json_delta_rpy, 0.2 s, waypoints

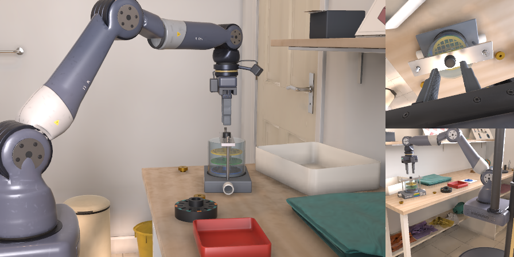R 588 244 182, 1 0 -100, -22 -98 0, 37. Camera 162 -1097 391, 24 96 -16, 97 -24 0

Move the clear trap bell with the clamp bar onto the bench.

{"arm": {"position": {"x": 0.0, "y": 0.4, "z": -7.1}, "rotation": {"roll": -0.1, "pitch": 0.1, "yaw": -2.3}}}
